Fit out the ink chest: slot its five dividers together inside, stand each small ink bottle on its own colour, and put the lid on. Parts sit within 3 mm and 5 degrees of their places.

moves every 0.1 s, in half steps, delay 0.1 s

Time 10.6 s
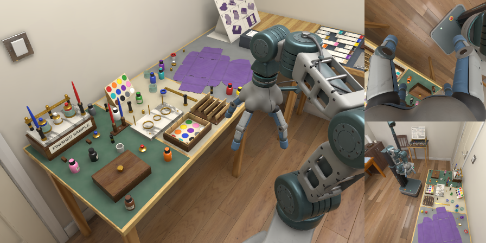C542 R546641398500600500430500428160t500407658i593500658m500593658r407500658e574585333

hold
R500494500
R500482500e500482500
R500466500e498464500
R498452500e504454500
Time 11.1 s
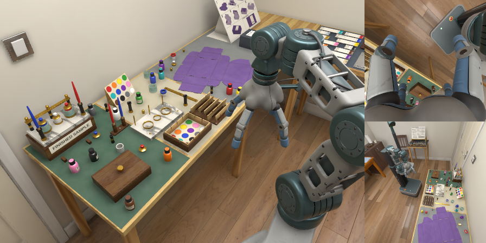C542 R547638398500600500430500428160t500407658i593500658m500593658r407500658e574584333

R500444500e508454503
R502446500e504454502
R500452500e502454500
R500458498e496456500
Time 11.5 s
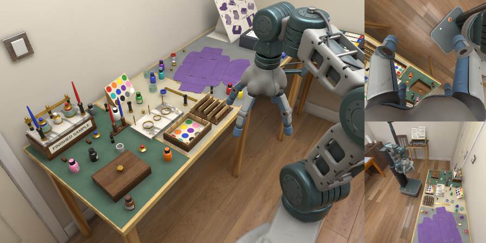C542 R547627399500600501430501428160t500407658i593500658m500593658r407500658e575573334

R500470498e488462497
hold
hold
hold
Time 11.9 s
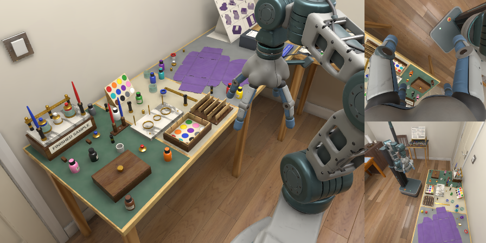C542 R546622398500600500430500428160t500407658i593500658m500593658r407500658e573566333

hold
hold
B500500498
B501500491
B503500481
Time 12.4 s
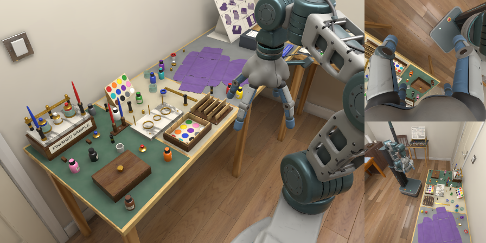C542 R547622398500600500430500428160t500407658i593500658m500593658r407500658e574566333

B505500471
B506500464
B506500456
R502500500 B507500449
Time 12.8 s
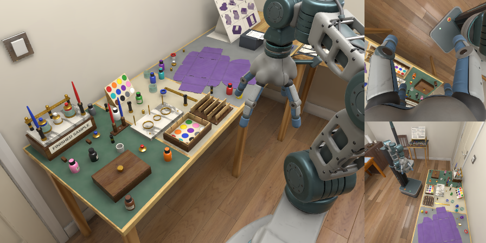C542 R553622400500600500425500434160t500407658i593500658m500593658r407500658e575566333

B509499442
B510499436
B511499431
B511499428
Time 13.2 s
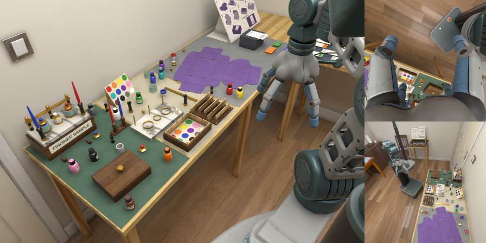C542 R568622403500600500414500448160t500407658i593500658m500593658r407500658e577566333

B512499424
R502500500 B512499421
B513499420
B513499420
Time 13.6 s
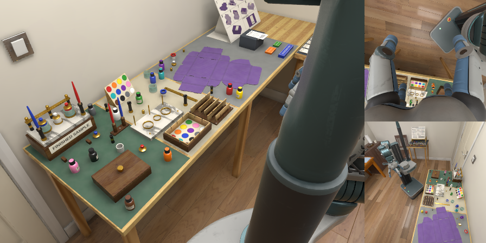C542 R588622402500600500405500469160t500407658i593500658m500593658r407500658e581566332

B512499420
B512499421
B512499424
B511499429
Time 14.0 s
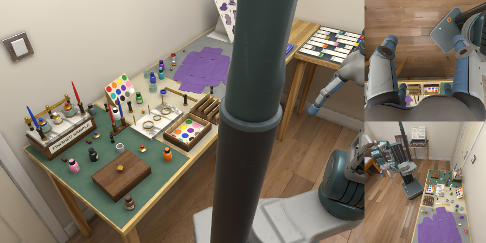C542 R608622396500600500400500494160t500407658i593500658m500593658r407500658e584566330

B510499434
B509499439
B508499444
B508499451
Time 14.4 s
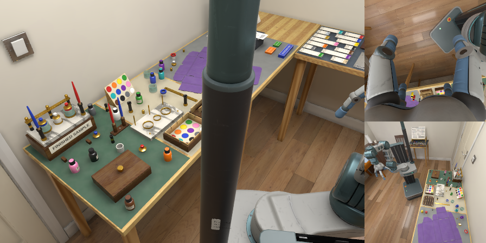C542 R623622387500600500401500515160t500407658i593500658m500593658r407500658e586566327

R498498500 B507499459
R498500502 B505499468
B503499476
B502499484
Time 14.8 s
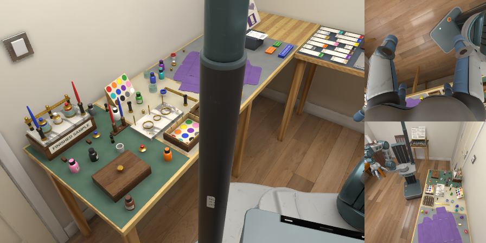C542 R632622380500600500404500527160t500407658i593500658m500593658r407500658e587566326

R500498502 B501500492
B505500498
B516500500
B529500501
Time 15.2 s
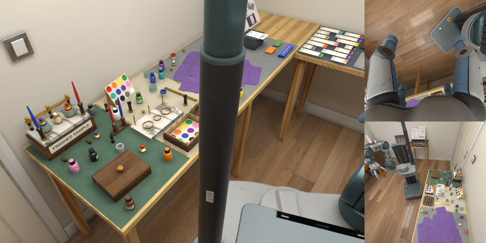C542 R633622379500600500405500530160t500407658i593500658m500593658r407500658e587566326

R501502506 B540500502
B549500503
B556500502
B561500501
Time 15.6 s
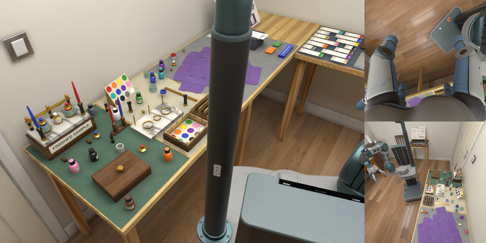C542 R639622394500600500405500531160t500407658i593500658m500593658r407500658e592566341

B562500501
B560500500
B556500500
B549500500
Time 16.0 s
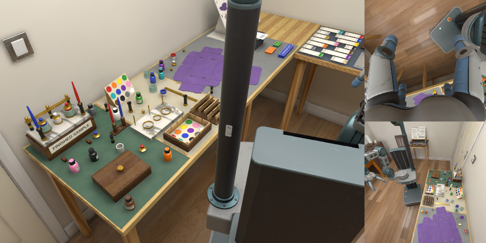C542 R647622421500600500405500531160t500407658i593500658m500593658r407500658e601566367

B539500500
B527500500
B514500500
B504500502
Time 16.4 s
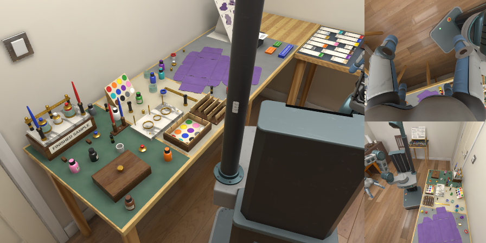C542 R653622438500600500405500531160t500407658i593500658m500593658r407500658e606566384

B501500506
B503500514
B506500525
B508500535
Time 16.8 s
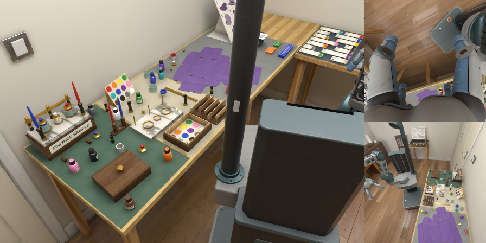C542 R652622441500600500404500529160t500407658i593500658m500593658r407500658e607566386

R498500502 B509500543
B510501549
B512501556
B514501563
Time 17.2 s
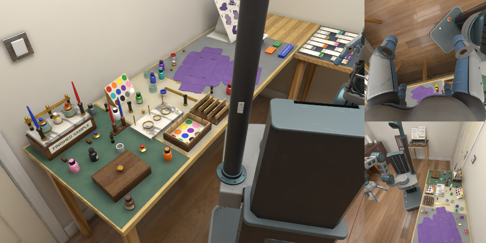C542 R645622454500600500401500516160t500407658i593500658m500593658r407500658e607566395

B515501569
B515501573
B516501577
B517502580
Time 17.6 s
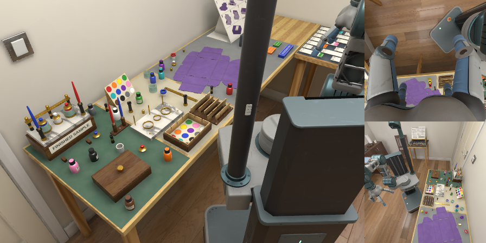C542 R631622474500600500400500496160t500407658i593500658m500593658r407500658e606566408

B518502582
B518502581
B518502580
B517502580
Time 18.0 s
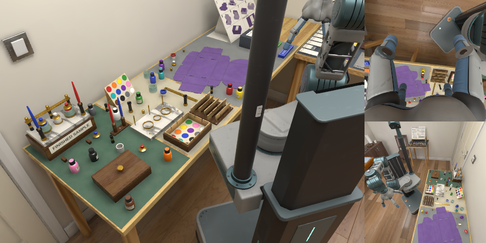C542 R609622493500600500404500472160t500407658i593500658m500593658r407500658e601566423

B516502577
B516502573
B516501569
B514501564
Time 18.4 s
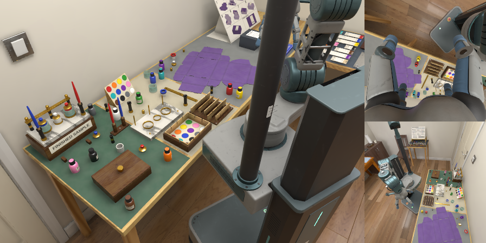C542 R583622506500600500414500449160t500407658i593500658m500593658r407500658e592566436

B513501559
B511501553
B510501545
B508501538
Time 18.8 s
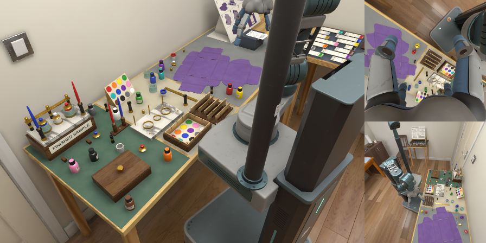C542 R562622512500600500425500434160t500407658i593500658m500593658r407500658e584566445

B506501530
B505501522
R502500500 B503501513
hold
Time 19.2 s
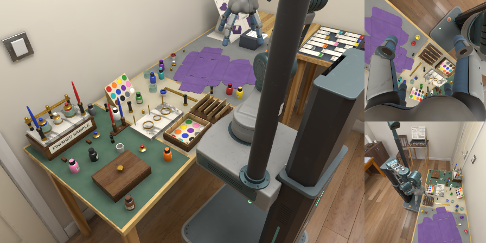C542 R550622513500600500431500427160t500407658i593500658m500593658r407500658e579566449

hold
hold
R500500500
hold
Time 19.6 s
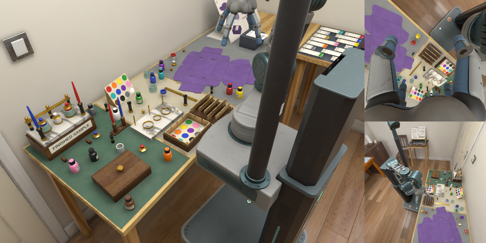C542 R550622513500600500432500427160t500407658i593500658m500593658r407500658e578566449

hold
hold
Rt500501500i499500500m500499500r501500500 B500500500
R496494498500494500500t500512500i488500500m500488500r512500500e523494510
R493488493500486500500e544488523
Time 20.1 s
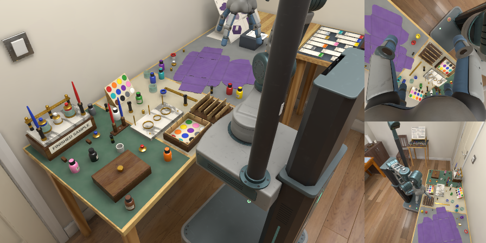C542 R550622513500600500432500427160t500407658i593500658m500593658r407500658e578566449

R487492487500478500500t500511499i489500499m500489499r511500499e532492517
R478504482500470502500t500511499i490500499m500490499r510500499e508500499
R470514481500464500500t500512500i489500500m500489500r511500500e484510480
R472520479500462500500t500513500i488500500m500488500r512500500e471518471
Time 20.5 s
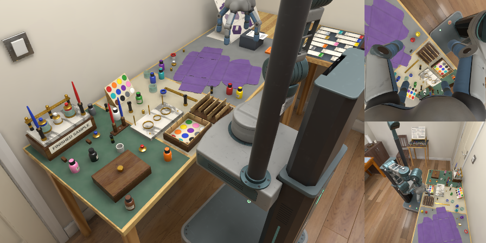C542 R547620511500600500444500417136t500423657i578500657m500578657r422500657e584565451

R472526475500462500500t500513500i488500500m500488500r512500500e465524464
R473528473500464500500t500512500i488500500m500488500r512500500e458526462
R471532473500464500500t500512500i488500500m500488500r512500500e456528461
R468540475500462500500t500512500i488500500m500488500r512500500e477526473
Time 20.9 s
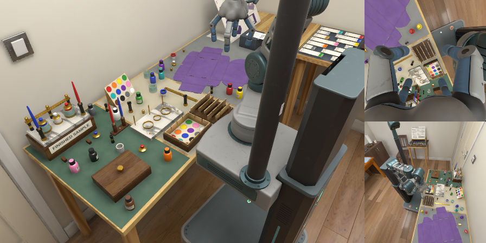C542 R541626506499600500469500405105t500440657i564500658m500564658r436500658e577569444

R470552477500462498500t500512500i488500500m500488500r512500500e497522488
R474566477500462498500t500512500i488500500m500488500r512500500e508514497
R476582479500466500500t500512500i488500500m500488500r512500500e516506506
R482596482500470500500t500512500i488500500m500488500r512500500e524494525
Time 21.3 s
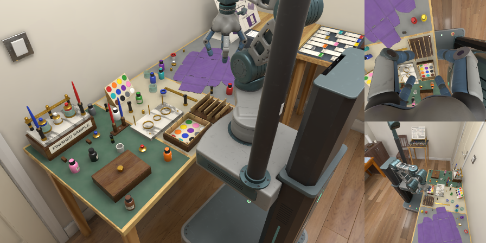C542 R534637501500600500497500400076t500455657i550500658m500550658r450500658e574574440

R487596489500480500500t500512500i488500500m500487500r512500500e530480545
R492588495500490500500t500512500i487500500m500487500r513500500e529464567
R498582498500496502500t500512500i487500500m500487500r513500500e515460572
R498590498t500511500i487500500m500487500r513500500e489464567
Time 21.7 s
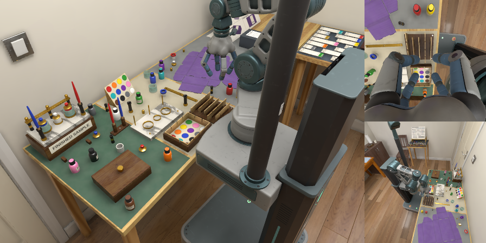C542 R531657498501600500512500401045t500470658i535500658m500535658r465500658e579569450

R498600496t500505500i488500500m500488500r512500500e463476565
R498600498t500503500i494500500m500494500r506500500e450490559
R500592498t500502499i498500499m500498499r502500499e446504553
R500574498t500506498i494500497m500493497r507500497e456510542
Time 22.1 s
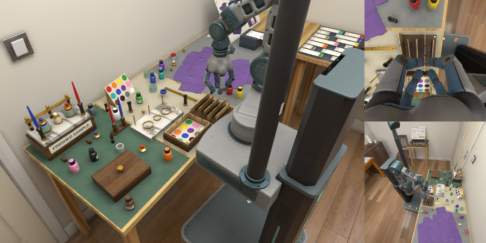C542 R531678498501600499514499401022t500480658i521500658m500521658r479500658e572564465

R498552498t500501500i498500500m500498500r502500500e469512529
R498532500t500499501e482510516
R500518500r499500501e491508509
R500512500e495504506
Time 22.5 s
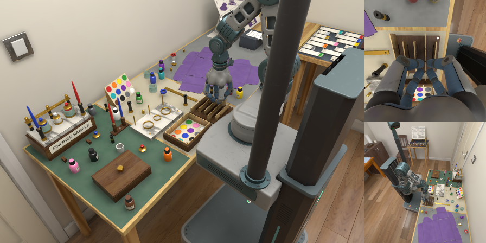C542 R531690498501600500513500401017t500482657i519500657m500518657r481500657e564567472

R500508500e496504504
R498506500e498502502
Re500500500
hold
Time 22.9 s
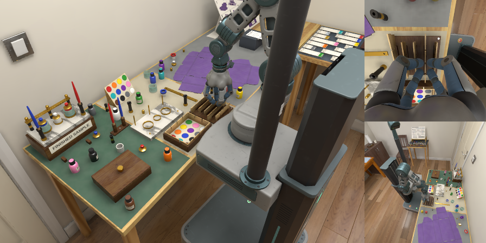C542 R531692498500600500513500401018t500482658i519500658m500519658r481500657e563567473

hold
R500514500
R498528500
R498532500
